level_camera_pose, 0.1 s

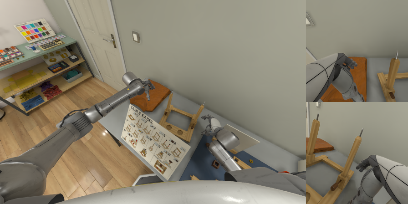R 347 714 358, -22 93 29, 33 -21 92, 95, tips 10 -5 133, 26 107 135, 7 106 135, -11 43 71. L -12 610 564, 38 91 -15, -20 -8 -98, 104, tips 9 10 133, 25 -112 135, 6 -113 135, -11 -113 131. Base. Camera 824, 0 78 62, 100 0 0
R587678339478593529533479592095t500500500i500500500m500500500r500500500 L497653391538591485480492402104t500500500i500500500m500500500r500500500 B500500500

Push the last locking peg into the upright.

R584680343461588527547493588095
